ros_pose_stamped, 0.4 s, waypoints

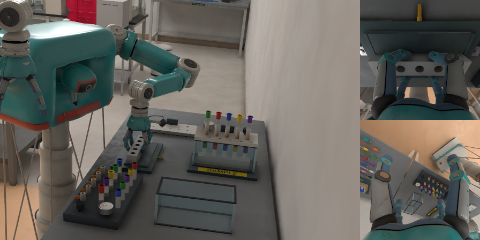R 318 -446 1171, 0 0 -100, -13 99 0, 126, tips 0 -73 123, 72 0 123, 0 72 123, -72 0 123. L 292 111 861, -1 0 -100, 92 -39 -1, 52, tips 0 32 123, 32 0 123, 0 -33 123, -33 0 123. Base. Camera 1132 -1160 1555, -44 83 -36, 87 49 8
right_pose: {position: {x: 0.3183, y: -0.4464, z: 1.1714}, orientation: {x: 0.065, y: -0.998, z: 0.002, w: 0.001}}
right_gripper: {position: 0.1261}
right_thumb: {thumb_x: 0.0000, thumb_y: -0.0726, thumb_z: 0.1232}
right_index: {index_x: 0.0724, index_y: 0.0000, index_z: 0.1233}
right_middle: {middle_x: 0.0000, middle_y: 0.0724, middle_z: 0.1233}
right_ring: {ring_x: -0.0724, ring_y: 0.0000, ring_z: 0.1233}
left_pose: {position: {x: 0.2918, y: 0.1107, z: 0.8612}, orientation: {x: -0.832, y: -0.554, z: 0.005, w: 0.001}}
left_gripper: {position: 0.0515}
left_thumb: {thumb_x: 0.0000, thumb_y: 0.0318, thumb_z: 0.1227}
left_index: {index_x: 0.0319, index_y: 0.0000, index_z: 0.1226}
left_middle: {middle_x: 0.0000, middle_y: -0.0331, middle_z: 0.1226}
left_ring: {ring_x: -0.0331, ring_y: 0.0000, ring_z: 0.1228}
base: {forward: 0.0000, left: 0.0000, turn_left: 0.000}

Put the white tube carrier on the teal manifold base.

right_pose: {position: {x: 0.3183, y: -0.4463, z: 1.1715}, orientation: {x: 0.065, y: -0.998, z: 0.002, w: 0.001}}
left_pose: {position: {x: 0.2923, y: 0.1107, z: 0.8601}, orientation: {x: -0.833, y: -0.553, z: 0.007, w: 0.006}}
left_gripper: {position: 0.0727}
left_thumb: {thumb_x: 0.0000, thumb_y: 0.0428, thumb_z: 0.1227}
left_index: {index_x: 0.0436, index_y: 0.0000, index_z: 0.1227}
left_middle: {middle_x: 0.0000, middle_y: -0.0448, middle_z: 0.1226}
left_ring: {ring_x: -0.0439, ring_y: 0.0000, ring_z: 0.1229}
